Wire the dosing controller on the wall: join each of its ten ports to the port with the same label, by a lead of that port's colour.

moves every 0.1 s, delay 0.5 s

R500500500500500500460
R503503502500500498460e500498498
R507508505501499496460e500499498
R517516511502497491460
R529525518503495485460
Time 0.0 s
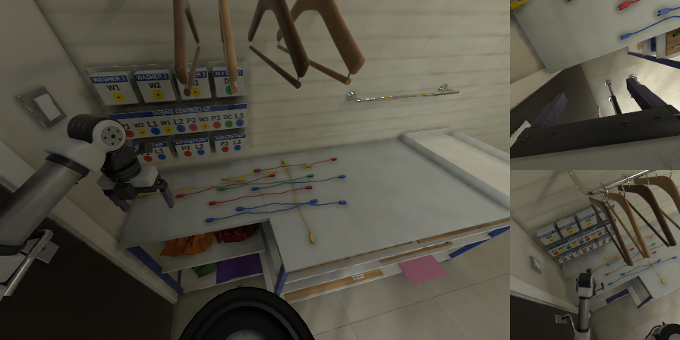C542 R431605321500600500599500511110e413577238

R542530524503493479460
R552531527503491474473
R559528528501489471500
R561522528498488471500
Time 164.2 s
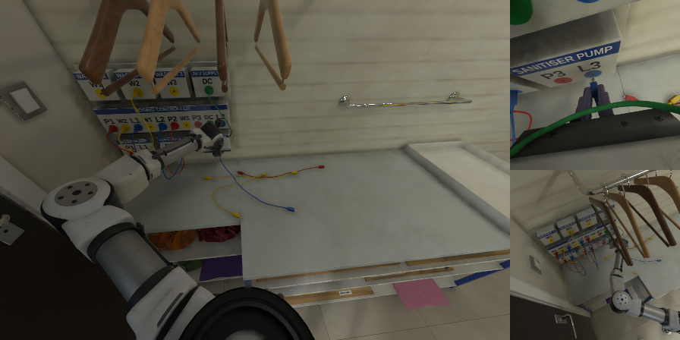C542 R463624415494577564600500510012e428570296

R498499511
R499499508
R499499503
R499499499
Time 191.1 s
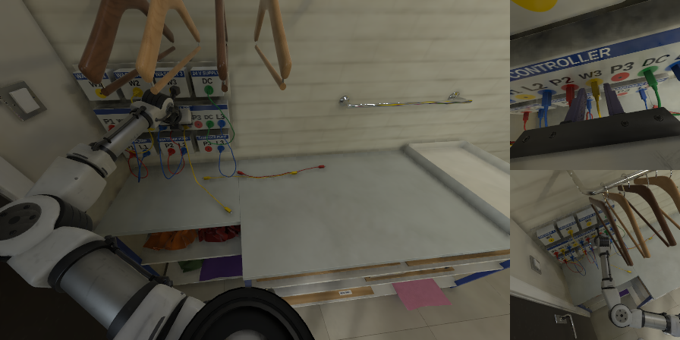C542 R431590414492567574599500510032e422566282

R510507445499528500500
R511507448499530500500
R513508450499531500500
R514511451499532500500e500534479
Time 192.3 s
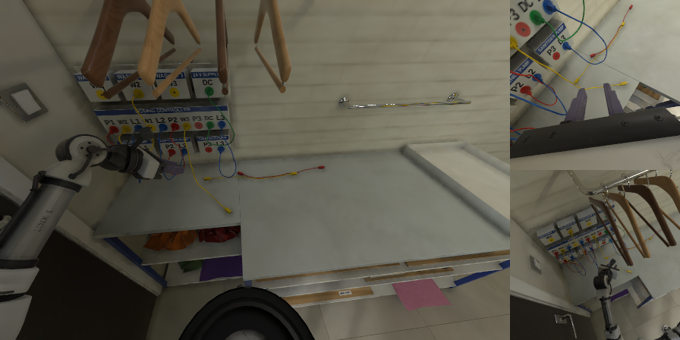C542 R443599353549569554574501433032e413593237

R528541510500530501500e507512546
R527543512500528501500
R525542515500521501500
R521538516500514501500
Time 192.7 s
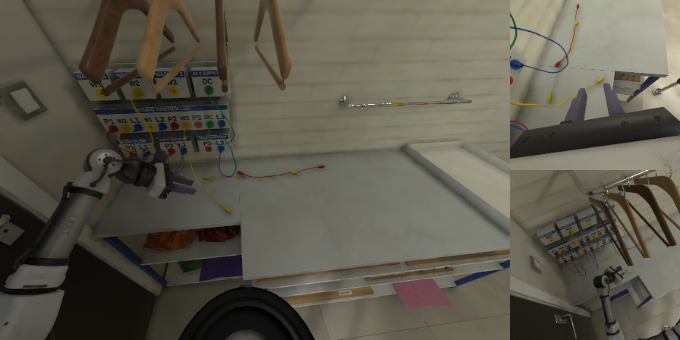C542 R453611345565570531543501410032e414602244

R513527514500508501500e509507523
R506516511e505501514
R502506507
R500502503
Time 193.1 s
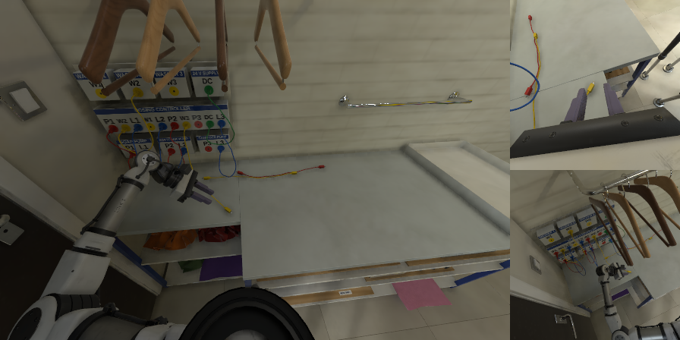C542 R466630349571570497495500400032e417608262

hold
R500500500
hold
R503504499500501500500
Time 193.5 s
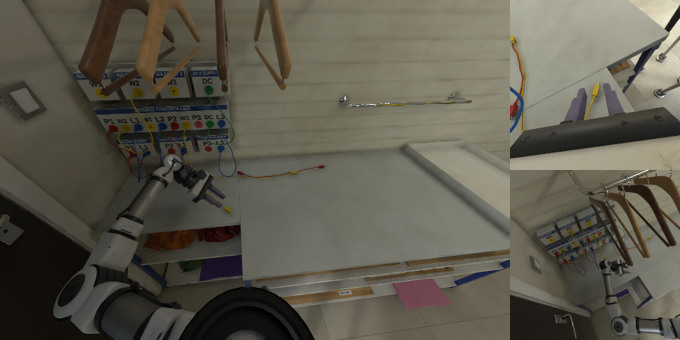C542 R472643354569571486481500402032e421612273

R505509498500502500500
R508516497500504500500
R509520497500505500500
R507522498
R504519499500501500500e503508500
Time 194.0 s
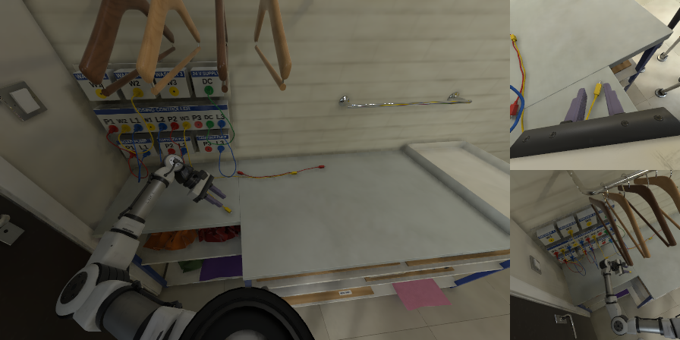C542 R473643355569571487481500402032e421612274

R501514500e501503500
R500509500
R500504500500500500500
hold
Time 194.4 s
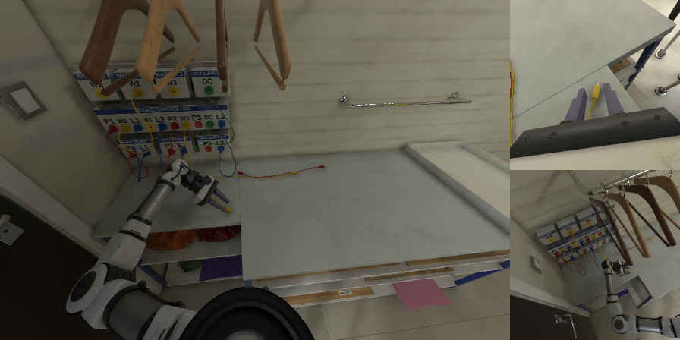C542 R476650354568571483475500403032e422615274

hold
R500500500500500500468
hold
hold
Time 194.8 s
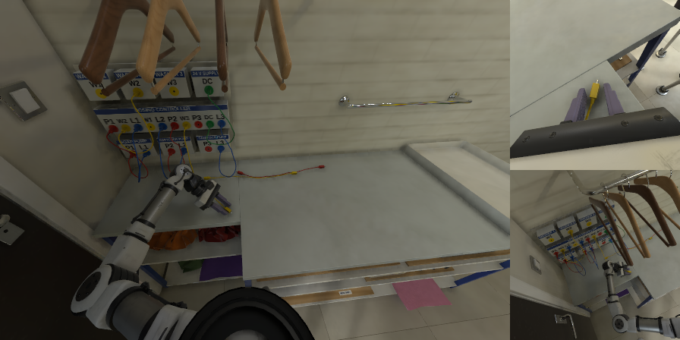C542 R477656354568571482475500403032e423618274

hold
hold
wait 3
R500499500
R500494499
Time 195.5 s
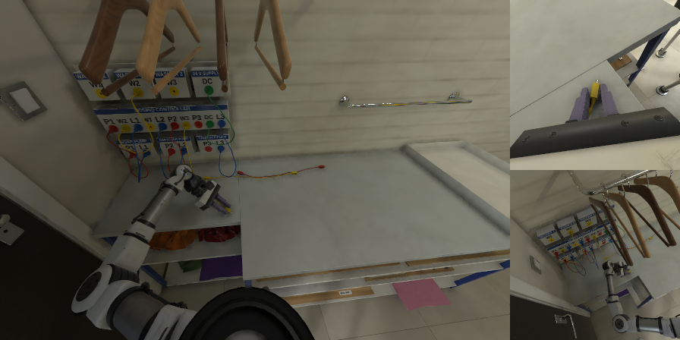C542 R477656354568571482475500403014e423618274

R500486495
R501478484500498500500
R501470474499496500500e489493473
R494460472497490500500e486486466
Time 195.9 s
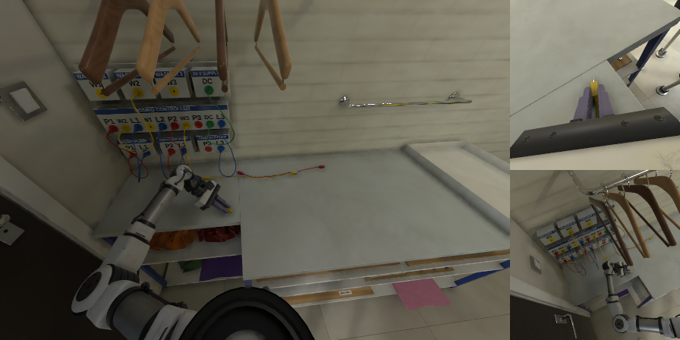C542 R477656354568571482475500403012e423618274

R485452477495484500500e486482465
R478447488494477500500e487478467
R475447498494473499500e489474472
R473447504493472498500e491473476
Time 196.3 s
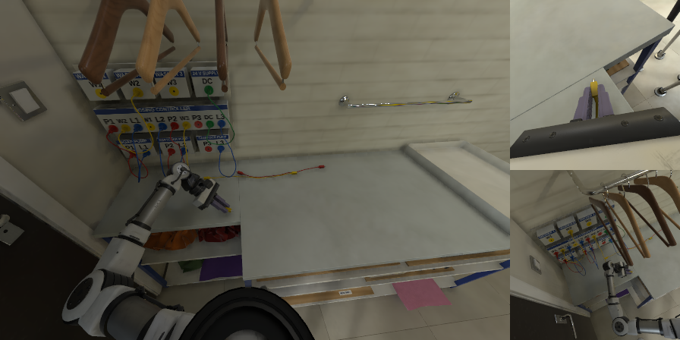C542 R477649349569571484477500403012e422617272

R472448506493471498500e493472479
R471449508494471498500e494471479
R471449508494471497500e495468480
R471449509494471496500e497468482
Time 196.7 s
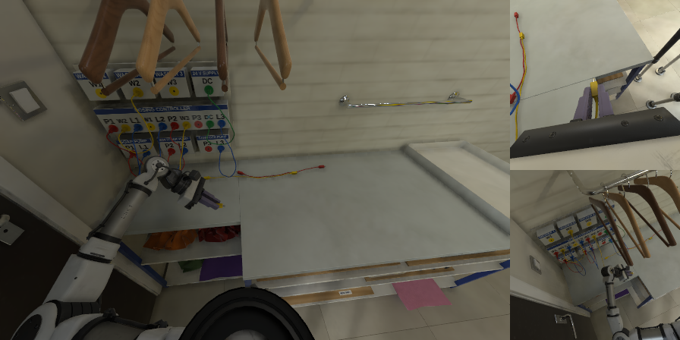C542 R470629342570571498504493400012e416610257

R471449510495470496500e498465482
R471449513496470495500e500465485
R471451517496471495500e501466492
R472451524496471494500e503461498
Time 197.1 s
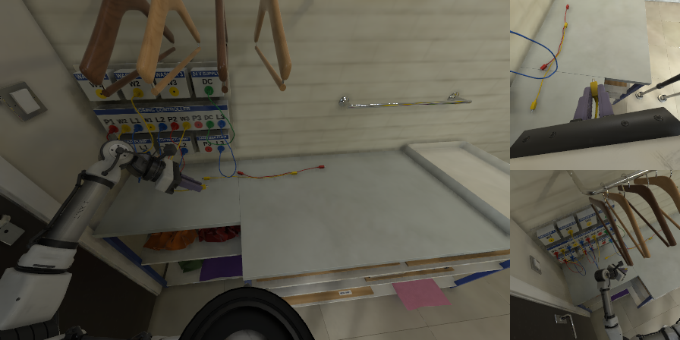C542 R458607345568570521544484411012e413598248

R474455531497470494500e504461505
R478462540498470494500e506463512
R481467548499471494500e508461519
R485475555499472494500e510464528
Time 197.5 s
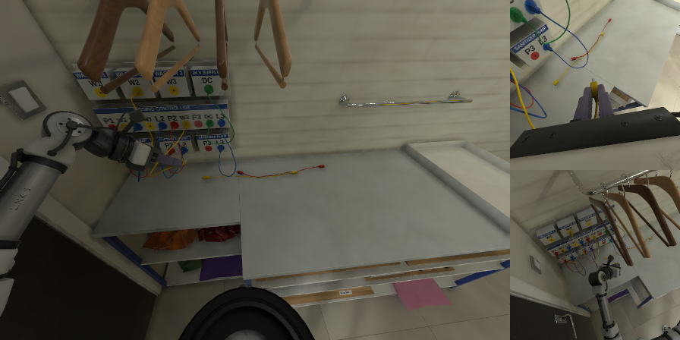C542 R446585350559568544575474439012e412582241

R488479560500475495500e512467536
R491484563500481496500e514473546
R492487563501487498500e515483553
R493491558501493499500e516492554
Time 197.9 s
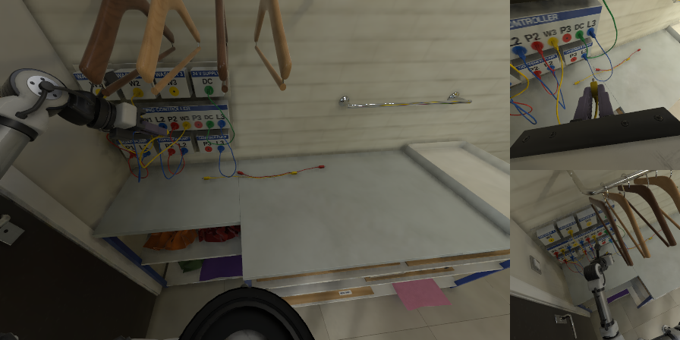C542 R436568364542566562591465477012e414567243

R495496550e516498550
R497499536
R498501523
R498502511
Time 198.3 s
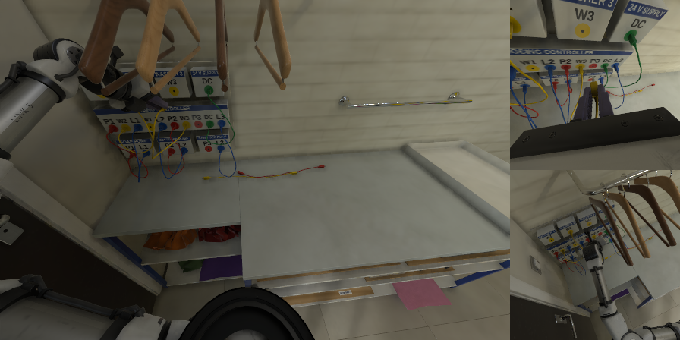C542 R431559389525565572590458506012e419553258

hold
hold
hold
hold
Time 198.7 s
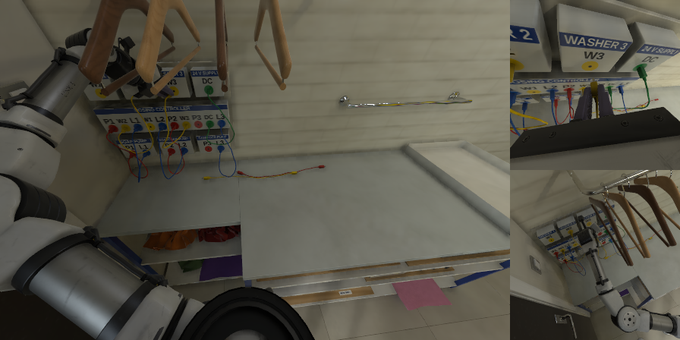C542 R429557407523564573590457509012e425551278

hold
R500501500
hold
hold
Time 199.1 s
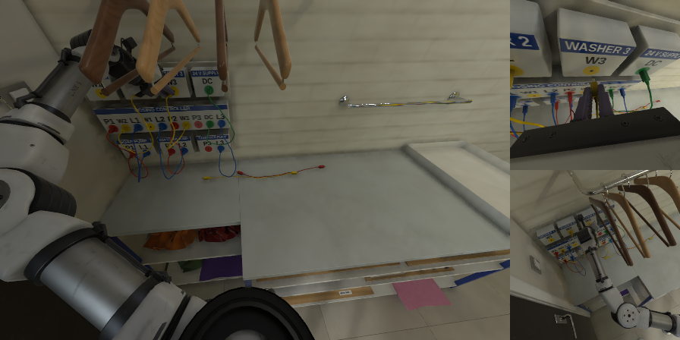C542 R429557409523564573590458509012e426552282

hold
R498500504503499501500
R497499509505498501500
R498500511504498500500
R500501511
R500501510
